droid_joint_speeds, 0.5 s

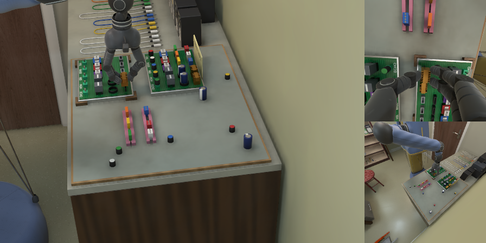R joints 111 24 -114 113 -69 14 -11, 667 -47 81, -5 -1 -100, -99 -15 5, 17, tips 0 -19 177, 15 20 178, -15 20 178. Torso joints 607. Base. Camera 878 -1715 1112, -1 81 -59, 100 0 -3

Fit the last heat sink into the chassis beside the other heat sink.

[-0.03, -0.01, -0.01, -0.03, 0.01, 0.00, -0.06, 0.99, 0.000, 0.000, 0.000, 0.000, 0.000, 0.000, 0.000, 0.000, 0.000, 0.000, 0.000, 0.000, 0.000]
